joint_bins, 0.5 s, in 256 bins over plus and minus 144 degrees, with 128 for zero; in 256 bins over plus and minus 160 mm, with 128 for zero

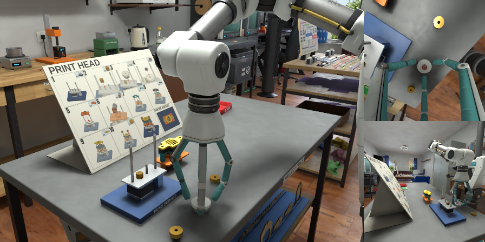R joints 121 -5 -110 102 -68 65 87, 324 179 25, 0 0 -100, -98 -19 0, 54, tips 0 -33 200, 28 17 199, -29 16 200. Torso joints 278. Base. Camera -46 624 415, 65 -68 -34, -72 -69 0

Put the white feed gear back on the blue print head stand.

128 128 128 128 128 128 128 67 128 132 128 125 126 128 132 126 128 128 128 128 128
